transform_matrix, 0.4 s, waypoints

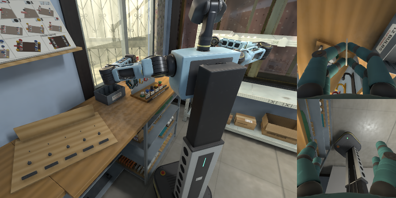R 348 -300 271, 0 0 -100, -68 -73 0, 112, tips 19 -66 131, 19 66 131, -19 66 131, -19 -66 131. L 447 311 156, 0 0 -100, 52 86 0, 0, tips 19 7 131, 19 -7 131, -19 -7 131, -19 7 131. Base. Camera -599 488 676, 82 -25 -52, -29 -96 0
right matrix: 0.729 -0.684 -0.002 0.348 -0.684 -0.729 0.002 -0.300 -0.003 0.000 -1.000 0.271; gripper: 0.112; thumb: 0.019 -0.066 0.131; index: 0.019 0.066 0.131; middle: -0.019 0.066 0.131; ring: -0.019 -0.066 0.131
left matrix: -0.857 0.515 -0.004 0.447 0.515 0.857 -0.001 0.311 0.003 -0.004 -1.000 0.156; gripper: 0.000; thumb: 0.019 0.007 0.131; index: 0.019 -0.007 0.131; middle: -0.019 -0.007 0.131; ring: -0.019 0.007 0.131
base: 0.000 0.000 0.000

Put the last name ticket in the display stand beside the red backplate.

right matrix: 0.729 -0.684 -0.002 0.347 -0.684 -0.729 0.002 -0.302 -0.002 0.000 -1.000 0.270
left matrix: -0.857 0.515 -0.003 0.447 0.515 0.857 0.000 0.310 0.002 -0.001 -1.000 0.156; gripper: 0.001; thumb: 0.019 -0.001 0.128; index: 0.019 0.007 0.125; middle: -0.019 0.005 0.125; ring: -0.019 -0.004 0.125
base: 0.025 -0.096 -0.221
